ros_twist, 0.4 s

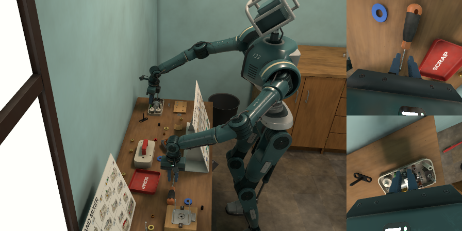R 616 -331 49, 13 -6 -99, -32 -95 1, 16. L 535 371 58, 0 -1 -100, 98 -19 0, 21. Base. Camera 654 1619 1275, -8 -82 -56, -100 8 2

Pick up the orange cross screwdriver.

right_twist: {linear: {x: 0.000, y: 0.001, z: 0.023}, angular: {x: 0.00, y: 0.00, z: 0.00}}
right_gripper: {position: 0.023}
left_twist: {linear: {x: -0.002, y: 0.000, z: -0.067}, angular: {x: 0.00, y: 0.00, z: 0.03}}
left_gripper: {position: 0.021}
cmd_vel: {linear: {x: 0.000, y: 0.000}, angular: {z: 0.000}}
